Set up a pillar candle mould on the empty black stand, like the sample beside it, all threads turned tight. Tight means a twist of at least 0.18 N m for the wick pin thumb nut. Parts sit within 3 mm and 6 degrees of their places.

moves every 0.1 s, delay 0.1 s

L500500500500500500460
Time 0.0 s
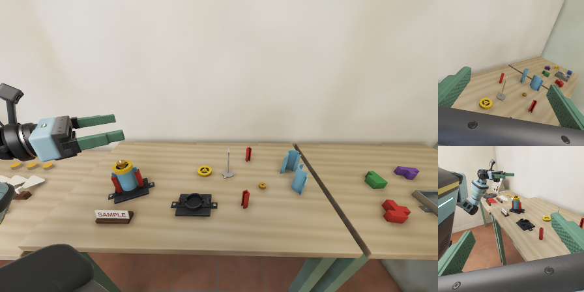C533 R585542271409507541540486591110e616601207 L441544334579507560561495421110e378604263 E525533

L506502504500499500460
L516506509499498501460
L528513516498495503464
L538519523497491505500
L541522524496489506500
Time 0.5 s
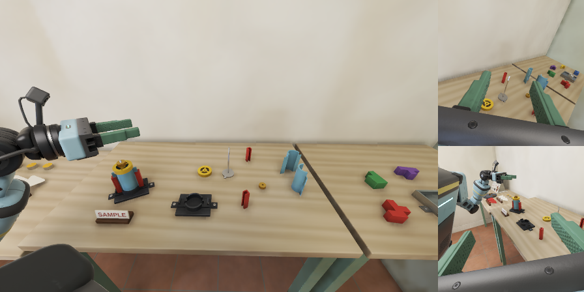C533 R585542271409507541540486591110e616601207 L452549342574513566567496426050e376599267 E525533

L539523522495490506500
L535523520495490505500
L532524519496490504500
L529524518496490504500e530510532
L531527519494490505500e545522533
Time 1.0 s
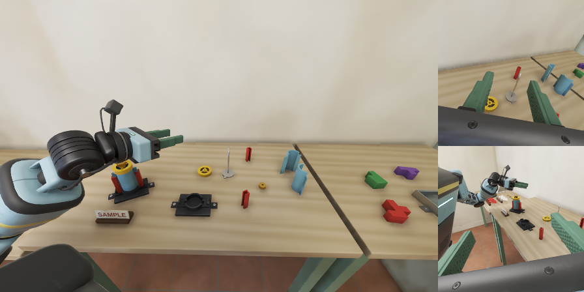C533 R585542271409507541540486591110e616601207 L471562353559525577580497440050e382593284 E525533

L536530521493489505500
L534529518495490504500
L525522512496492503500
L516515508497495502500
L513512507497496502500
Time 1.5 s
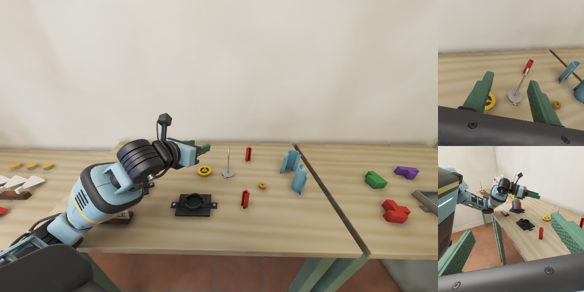C533 R585542271409507541540486591110e616601207 L486575361544536582589498454050e404603296 E525533

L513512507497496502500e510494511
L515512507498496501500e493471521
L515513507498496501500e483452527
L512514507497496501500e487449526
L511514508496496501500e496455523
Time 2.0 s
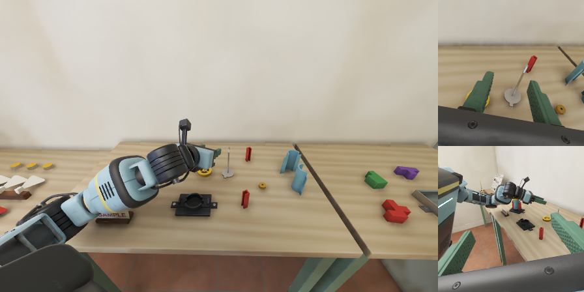C533 R585542271409507541540486591110e616601207 L493582365536540584592499461050e402587306 E525533

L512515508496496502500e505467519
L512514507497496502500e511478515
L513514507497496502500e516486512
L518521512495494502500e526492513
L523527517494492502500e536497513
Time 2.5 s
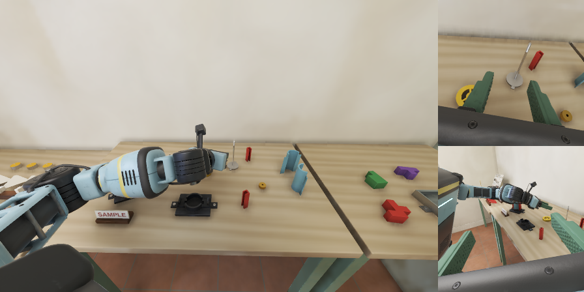C533 R585542271409507541540486591110e616601207 L500590371526547584596499470050e410575315 E525533

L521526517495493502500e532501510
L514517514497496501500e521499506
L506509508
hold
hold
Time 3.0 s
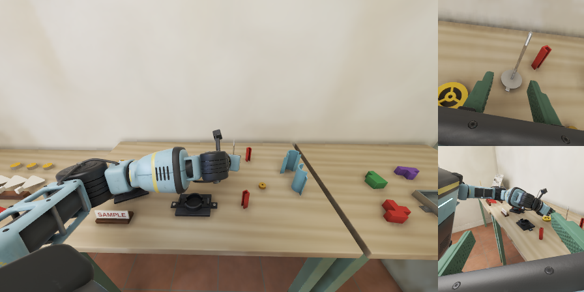C533 R585542271409507541540486591110e616601207 L507599377520552583597500477050e420575318 E525533

hold
L506500512500500500476
L512499523
L513498525
L511499522
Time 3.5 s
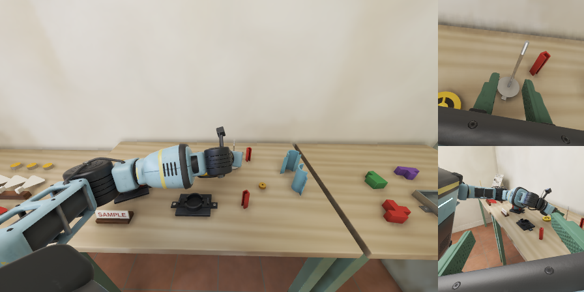C533 R585542271409507541540486591110e616601207 L510598385520552583597500477026e425575319 E525533

L508505520
L506510518
L504510514
L503508510
L501504505
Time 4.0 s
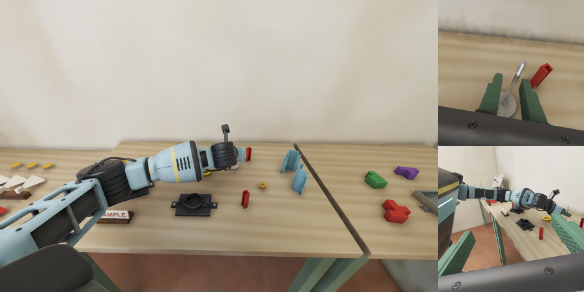C533 R585542271409507541540486591110e616601207 L513602393520552583597500477026e431576320 E525533

hold
hold
L500500500500500500474
hold
hold
hold
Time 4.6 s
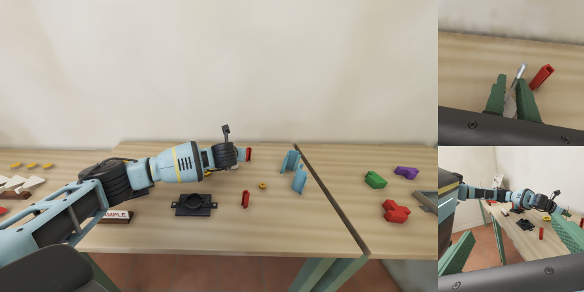C533 R585542271409507541540486591110e616601207 L514602394520551583597500477005e431576320 E525533

hold
hold
L497495497500501500500
L494487492500503500500
L487480482500511500500
L479478468500521500500e444484493
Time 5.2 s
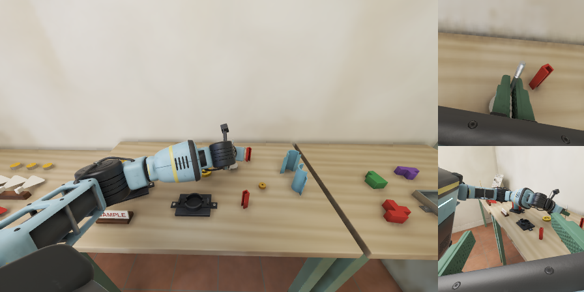C533 R585542271409507541540486591110e616601207 L512599391523552582596500473005e424574319 E525533

L472481458501527500500e431480486
L471485454501529500500e430479478
L471489453500530500500
L470489452500530500500
L472493455500527500500
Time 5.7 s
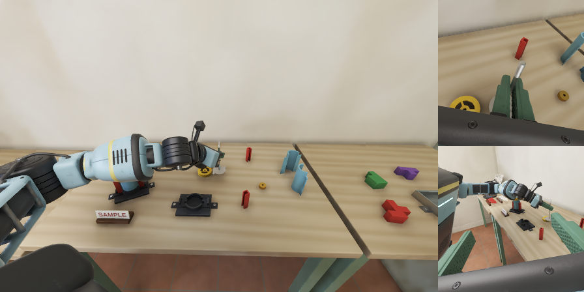C533 R585543271409507541540486591110e616601207 L497591368560552561571500430005e389563307 E525533

L475494462500524500500
L478496467500521500500
L479498469500519499500
L480500469500518500500
L480502471500518500500
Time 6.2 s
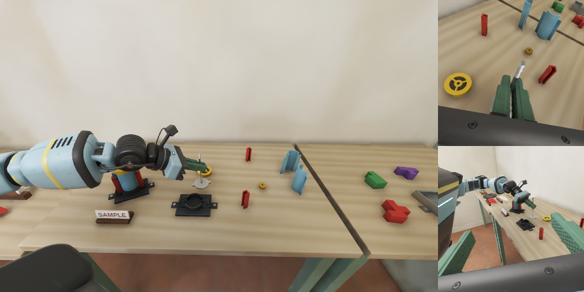C533 R585543271409507541540486591110e616601207 L484589348579552532538500407005e373555292 E525533

L483505476500514499500
L488509483500509499500
L494508490500505500500
hold
hold
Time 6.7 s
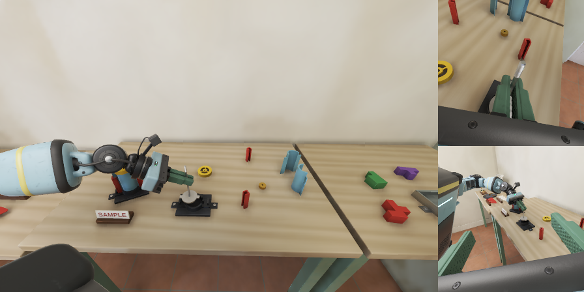C533 R585543271409507541540486591110e616601207 L478592338584551517520500402005e369553286 E525533

hold
hold
L502501501
L504503501500499500500
L505504501500498500500
L504503501
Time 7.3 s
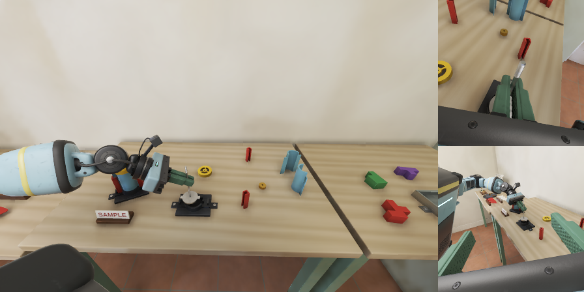C533 R585543271409507541540486591110e616601207 L479593339584552517520500402005e369554287 E525533

L504503501500499500500
L504503501500499500500
L504504500
L501505500
L500505500500499500500
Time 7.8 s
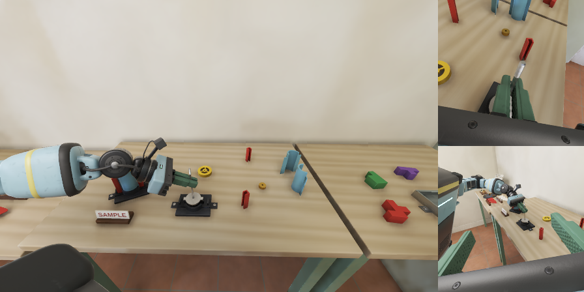C533 R585543271409507541540486591110e616601207 L481595339584552519522500402005e370555289 E525533

L500505500
L500505500
L499506501
L500506500
L500505500
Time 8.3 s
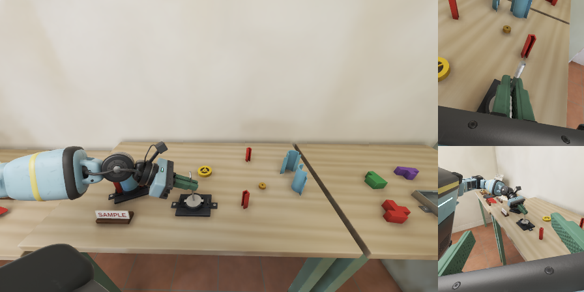C533 R585543271409507541540486591110e616601207 L481599339583552519523500403005e371556289 E525533

L500505500
L500506500
L500506500
hold
L500504500500500500500
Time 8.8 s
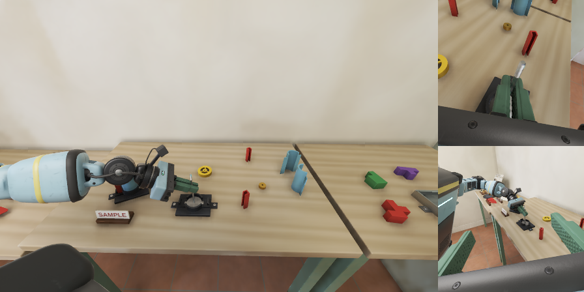C533 R585543271409507541540486591110e616601207 L481601339583551520523500403005e371556290 E525533

L500500501
hold
hold
L500500500
hold
hold
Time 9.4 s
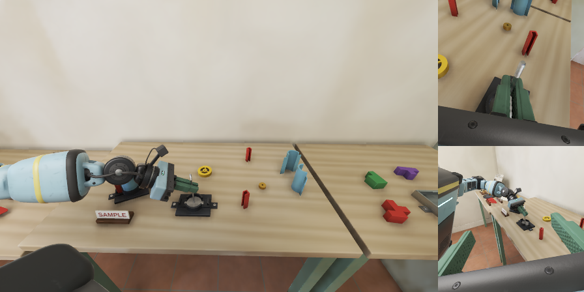C533 R585543271409507541540486591110e616601207 L481600339583552520523500403005e371556289 E525533

L500500500500500500525
hold
hold
hold
hold
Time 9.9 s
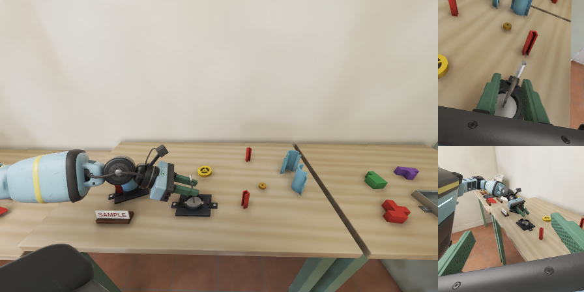C533 R585543271409507541540486591110e616601207 L481600339583552520523500403030e371556289 E525533

hold
L494491499
L488479498
L486465497
L487455497
L490454497
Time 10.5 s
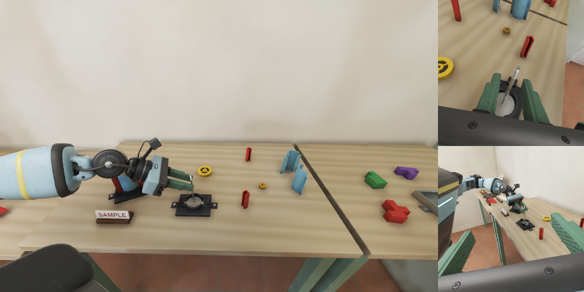C533 R585543271409507541540486591110e616601207 L477589338583551520523500403030e367551284 E525533

L493459498
L496467499
L499476500
L500488500
hold
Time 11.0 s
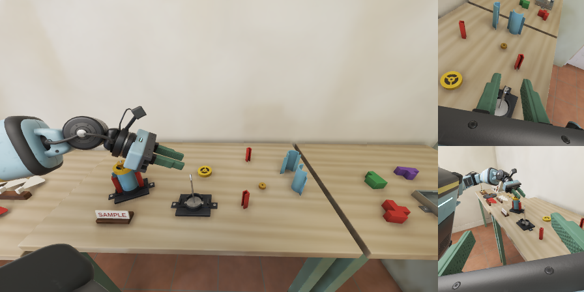C533 R585543271409507541540486591110e616601207 L474571338583552520523500403030e366549282 E525533

L500500500
hold
B501500501
B506499508
B515496522
B525494538
B534493551
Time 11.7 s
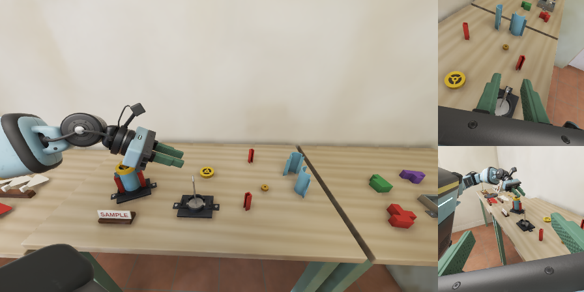C532 R585542271409507541540486590110e617602211 L474570338584551520523500403030e366549281 E525533

B542492562
B546491568
B547491569
B546491567
B542491562
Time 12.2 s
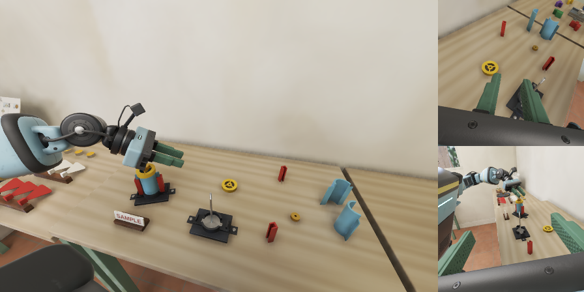C533 R585543271409507541540486591110e617601212 L474571337583551520523500403030e365549280 E525533

B535493552
B526495539
B516497525
hold
hold
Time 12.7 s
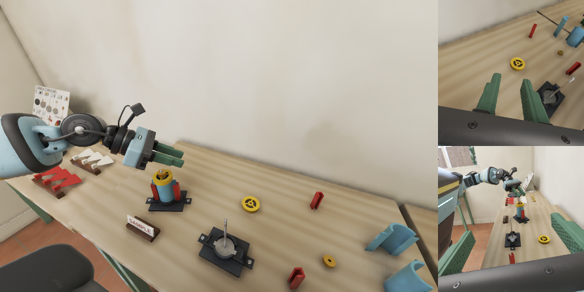C533 R585543271409507541540486591110e616601206 L474571337583551520523500403030e365549281 E525533

hold
hold
hold
hold
hold
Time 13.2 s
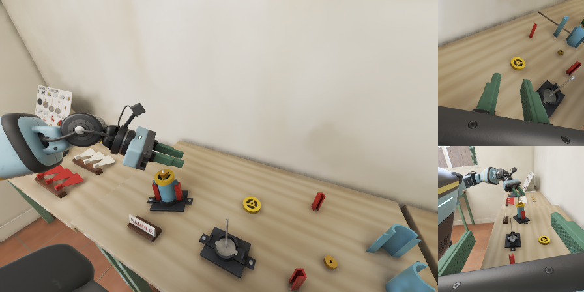C533 R585543271409507541540486591110e616601207 L474571337583551520523500403030e365549281 E525533

hold
E490506
E464522
E431543
E403560
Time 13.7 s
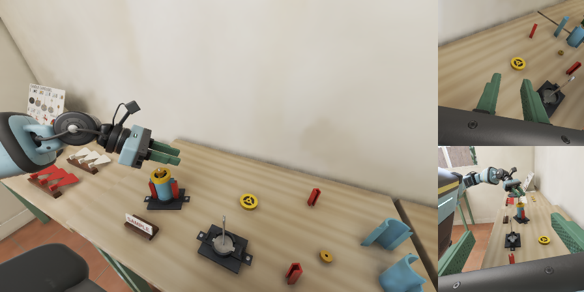C535 R581541278406507534533486593110e617600217 L465569335582551526531500405030e362548271 E521536

E393566
E403559
E433541
hold
hold
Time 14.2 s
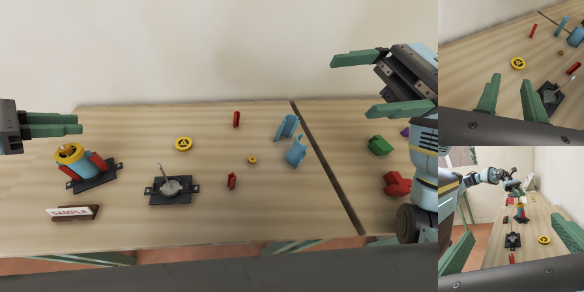C552 R548535313401507486485486598110e608594275 L418563309560551561572500430030e357541204 E493553

hold
hold
hold
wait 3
L501501502
L503501505
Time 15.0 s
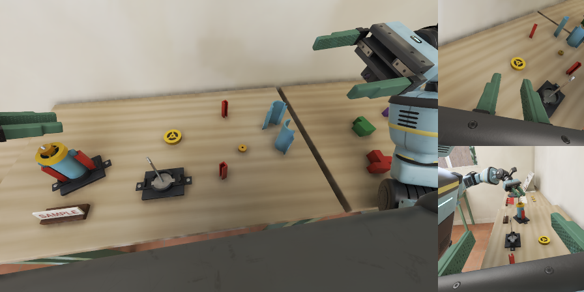C553 R545534314402507483482486597110e607593279 L416563307558551563574500432030e357541200 E492554

L505502509499500499500
L507503512
L509505514499501499500
L511505516499501499500
L514505519
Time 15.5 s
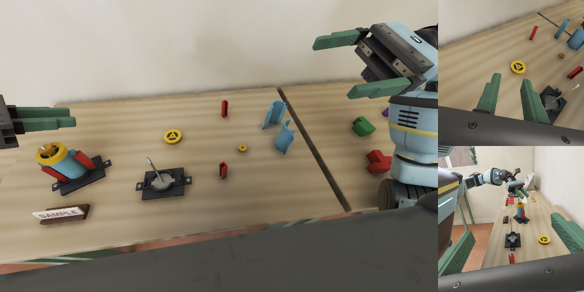C553 R545534314402507483482486597110e607593279 L420564314560551562573497431030e357544209 E492554

L518506522499500499500
L521507525498501499500
L525507526498501499500e508508538
L528507527498501499500e510506539
L532507527498501499500
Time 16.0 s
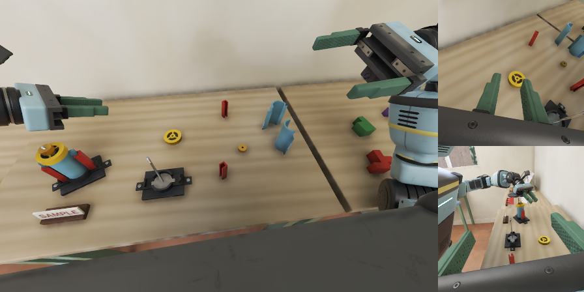C553 R545534314402507483482486597110e607593278 L432568328562552559572494430030e360549229 E492554

L536507528
L539507528499500499500
L543506526498501499500
L546505525
L549505523499501501500
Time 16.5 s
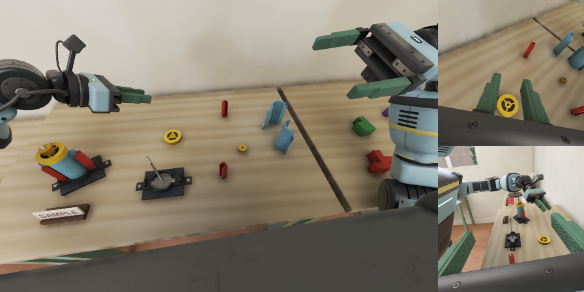C553 R545534314402507483482486597110e607593279 L454572343563553556570491429030e372553252 E492554

L552505521
L554504518500500501500
L556503515e537498535
L556501513501501501500e538496532
L555500510e539498528
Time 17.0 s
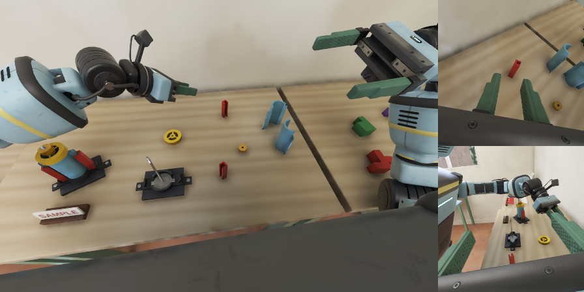C553 R545534314402507483482486597110e607593279 L484574353563555555569492428030e391553273 E492554

L554500506501501501500e540498525
L553499503502501501500e539497521
L551499501503501501500e538497518
L548498499e537497515
L544498497502500500500e534497512
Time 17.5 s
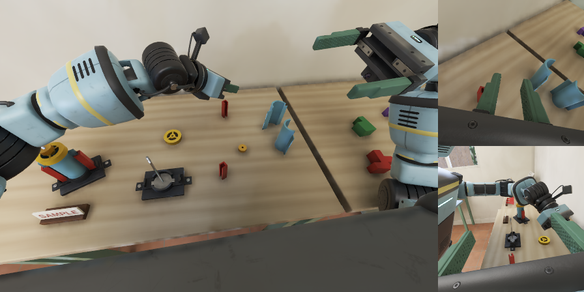C553 R545534314402507483482486597110e607593279 L513573355563554555568495427030e412552285 E492554

L540497495503501500500e531497509
L536497494e528497507
L532497494502501500500e526497506
L527498495e522498504
L521498496502500500500e518498503
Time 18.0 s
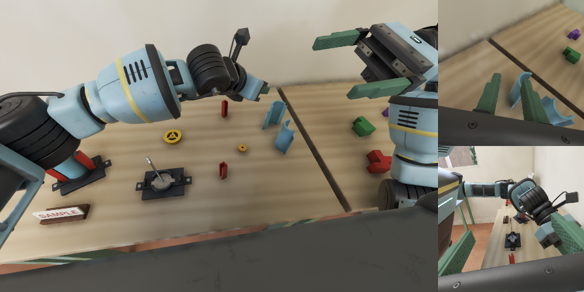C553 R545534314402507483482486597110e606593279 L532572353564552556567499426030e427550289 E492554

L516499496
L510500497
L505499499
hold
hold
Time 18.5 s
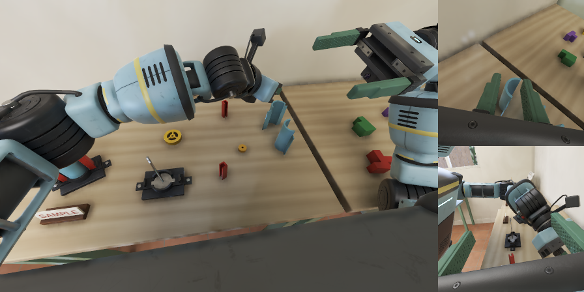C553 R545534314402507483482486597110e607593278 L537572352564552557567499426030e431550289 E492554

L504511503501501500500
L509522507
L510524507
L509521507
L509519507
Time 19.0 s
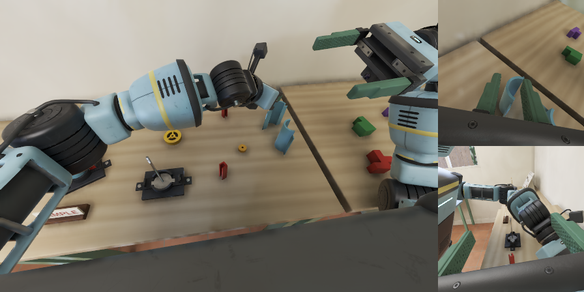C553 R545534314402507483482486597110e607593278 L541581355564551557566500425030e436555289 E492554

L508519508500499501500
L507515506
L506511504500500500500e509502500
L503506503
L500501501
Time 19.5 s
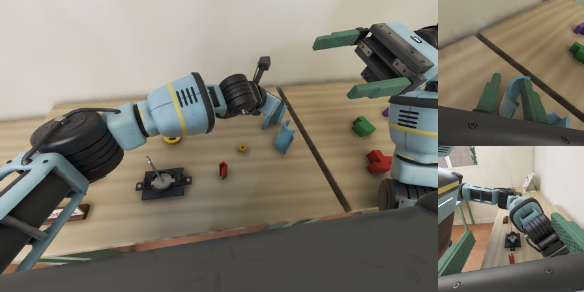C553 R545534314402507483482486597110e607593279 L544588358564552557567501425030e442558289 E492554

hold
hold
L500500500500500500470
hold
hold
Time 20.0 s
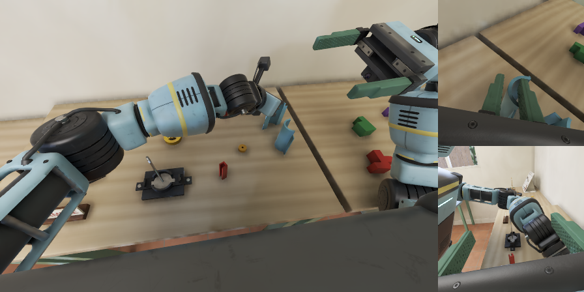C553 R545534314402507483482486597110e607593279 L544588358564552557567501425008e442558289 E492554

hold
L499499500
L492493496
L482485490500501500500
L466482482501503500500
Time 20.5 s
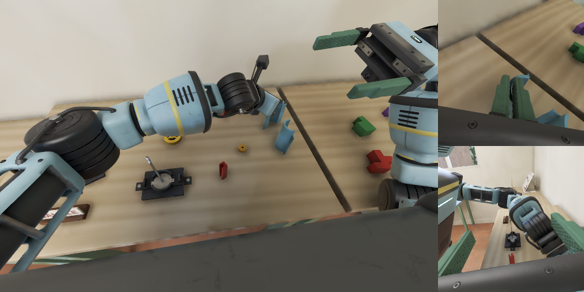C553 R545534314402507483482486597110e606593278 L540585356564552557566501425006e436556289 E492554

L454483475501505500500e443491495
L447486471500505500500e437491489
L446489469500505500500e439491484
L447491469500505500500e440491479
L448493470500506500500
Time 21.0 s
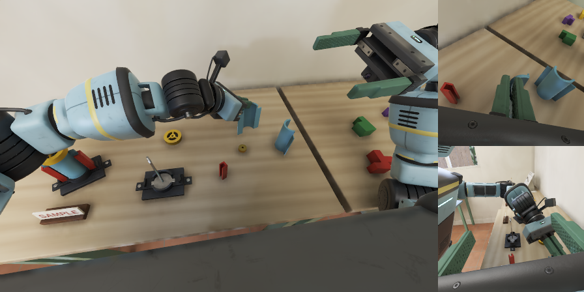C553 R545534314402507483482486597110e607593278 L513578340568551552560502420006e405552281 E492554

L447493470500506500500
L446494469500505501500e447488464
L446495468500505501500e449487459
L447496468500506500500e453487455
L448499468500506500500e456491450
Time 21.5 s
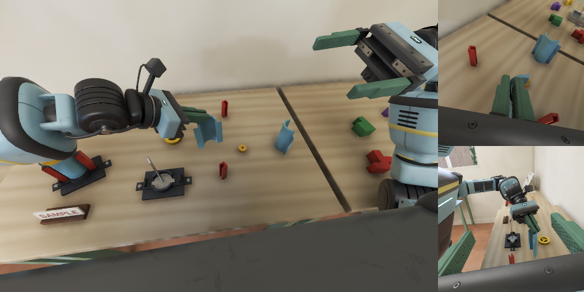C553 R545535314402507483482486597110e607593278 L485575323573552545552502414006e377547260 E492554

L448498469501505500500e461493446
L453501470500505500500
L459503472500504500500
L470506476500503500500
L482508482500502500500
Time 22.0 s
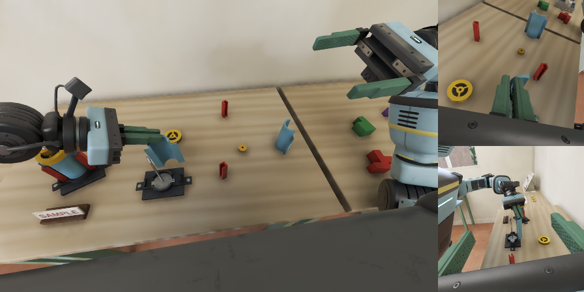C553 R545534314402507483482486597110e607593279 L462576307576551540545503411006e362546234 E492554

L492506491
hold
L500500500
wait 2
L499501498500501500500
L499502496500502500500
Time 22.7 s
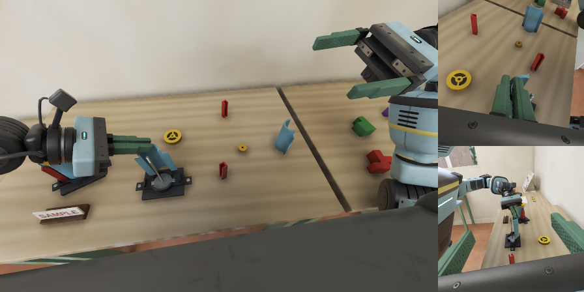C553 R545534314402507483482486597110e607593279 L460577304576551539544502410006e361547230 E492554

L500503495500502500500
L500503494500502500500
L500503494500502500500
L500502495500502501500
L500503496
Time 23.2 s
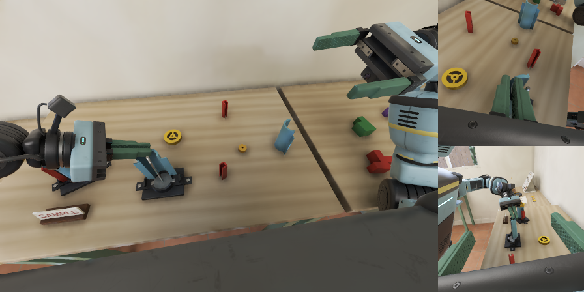C553 R545534314402507483482486597110e607593279 L459579301578552536541503409006e360547228 E492554

L500504499500501500500
L500506500
L500506501
L500505502
L499505503
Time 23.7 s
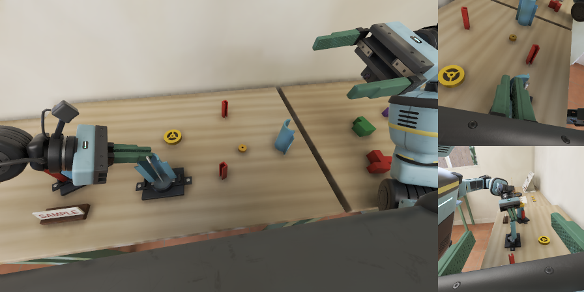C553 R545534314402507483482486597110e607593279 L459581301578551535540503408006e360548228 E492554

L500500499
hold
hold
hold
hold
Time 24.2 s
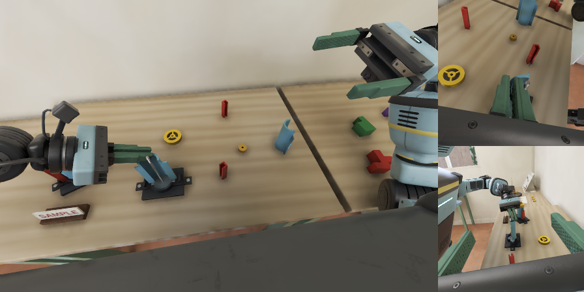C553 R545534314402507483482486597110e607593279 L459581300578552535540503408006e360548228 E492554

L500500500
hold
L501500500499500500500
L501499499499500501500
hold
L500500499
L500502499
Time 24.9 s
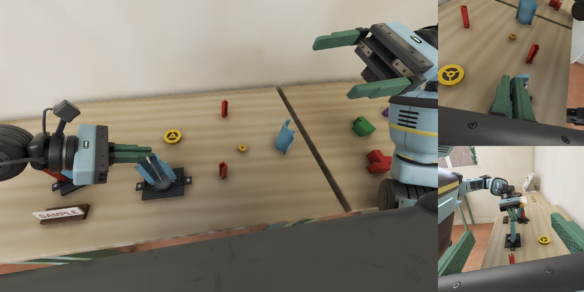C553 R545534314402507483482486597110e607593279 L460581300578553535539502408006e360548229 E492554

L500504500
L500505502
L499504503
L499504503
L500505502
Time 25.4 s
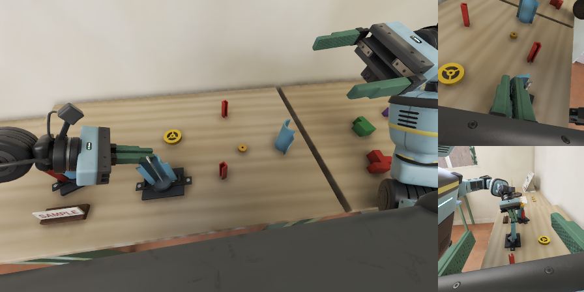C553 R545534314402507483482486597110e607593278 L459583301578553535539502408006e361549229 E492554

L500505500
L500500500
hold
hold
hold
hold
